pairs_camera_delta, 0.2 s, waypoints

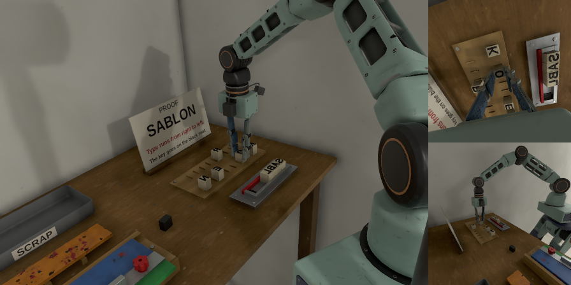R 77 24 1064, 7 89 46, 78 24 -58, 27. Base. Camera 1400, -7 -89 -46

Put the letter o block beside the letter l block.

position x=-1 y=-11 z=-6 grip=-27 | base forward=+0 left=+0 turn_left=+0.0
